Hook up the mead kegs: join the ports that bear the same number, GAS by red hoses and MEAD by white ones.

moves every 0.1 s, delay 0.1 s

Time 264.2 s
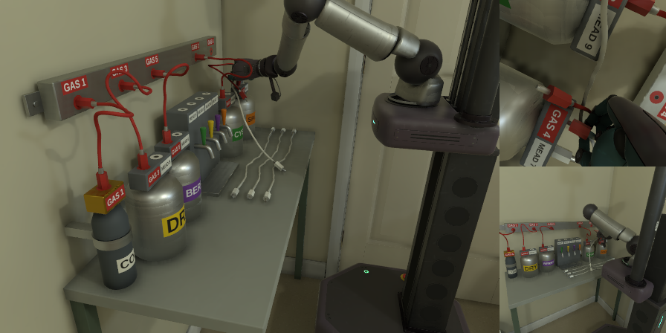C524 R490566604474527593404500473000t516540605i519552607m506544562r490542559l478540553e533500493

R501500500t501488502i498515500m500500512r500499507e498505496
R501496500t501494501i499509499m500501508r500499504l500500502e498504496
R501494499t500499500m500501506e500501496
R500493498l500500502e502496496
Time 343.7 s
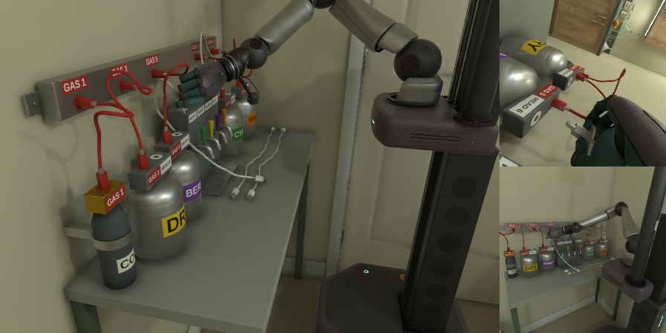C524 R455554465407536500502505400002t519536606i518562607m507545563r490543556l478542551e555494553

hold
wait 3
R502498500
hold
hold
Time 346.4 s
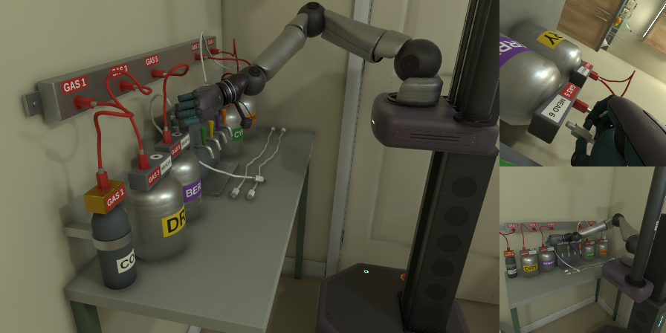C524 R452565467403524500500504400002t519536606i518562607m507545563r490543556l478542551e550514559

hold
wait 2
R501500501
R501501501
R501502501
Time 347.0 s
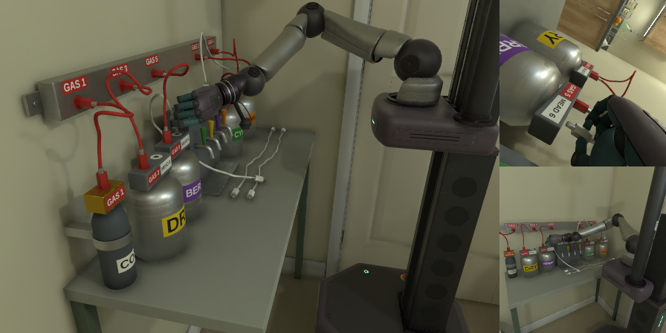C524 R451565466403524500500504400002t519536606i518562607m507545563r490543556l478542551e549514559

R501503501
R501504500e499509502
R501504500
R501503500
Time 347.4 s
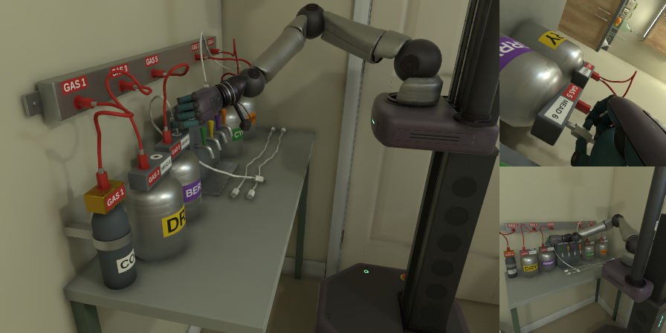C524 R451566467403524500500504400002t519536606i518562607m507545563r490543556l478542551e549516559

hold
hold
Rt500512493i502489495
Rt501514491i503487493
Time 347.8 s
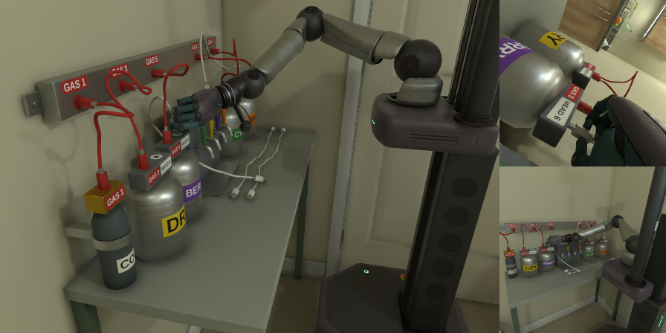C524 R451567466403524500500504400002t518536606i518562607m507545563r490543556l478542551e549517560

Rt501516490i503485492
Rt502518489i503483491
Rt502519488i503481489
Rt503520487i504481488
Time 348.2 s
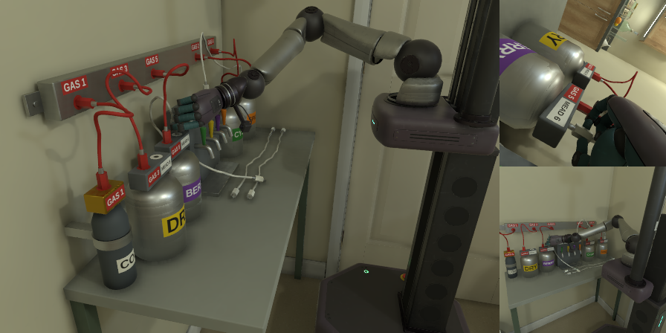C524 R451567466403524500500503400002t518537605i518562607m507545563r490543556l478542551e549517560

R502501501500500500500t503524483i505477484
R503502501499500499500t503525482i505476483
R504503501498501499500
R504505502497501498500i506475483
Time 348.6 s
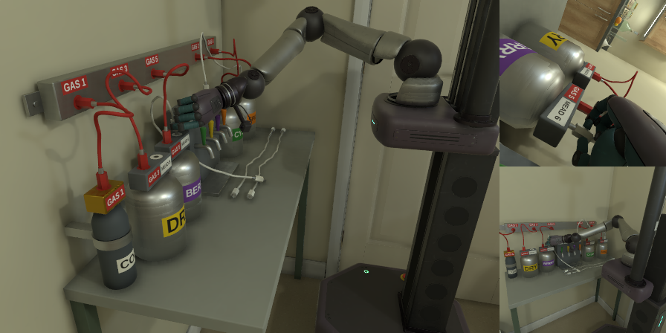C524 R451567467403524501500503400001t518538605i518562607m507545563r490543556l478542551e549517560

R504507503t504524483
R504510504498500498500
R504512504
R503511504
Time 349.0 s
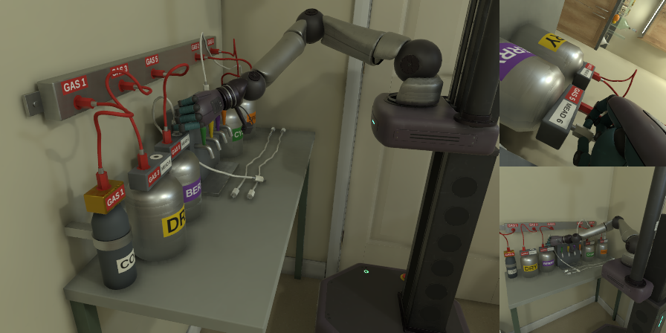C524 R452568467403525501499500400000t517538605i518562607m507545563r490543556l478542551e549519561

R503511504
hold
hold
hold
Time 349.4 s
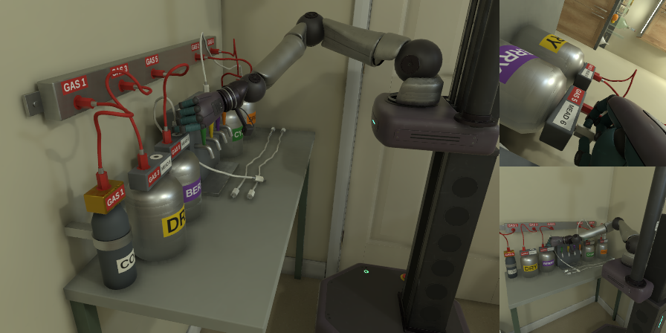C524 R452569467403525500499499400000t516539604i518563607m507545563r490543556l478542551e550521562

R502510504
R502511504
R502513505
R502513505
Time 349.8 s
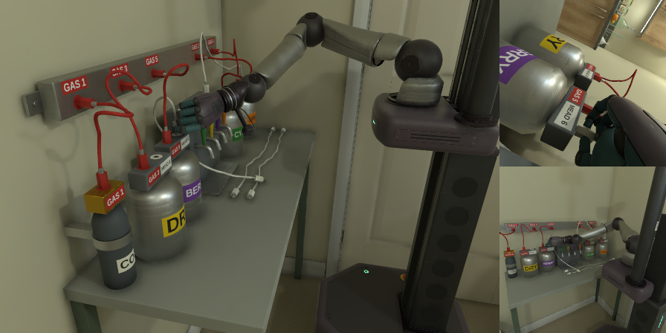C524 R452570467403526500499499400000t515539604i518563608m507545563r490543556l478542551e550522562

R502511505
R503509505501500500500
hold
R502509504
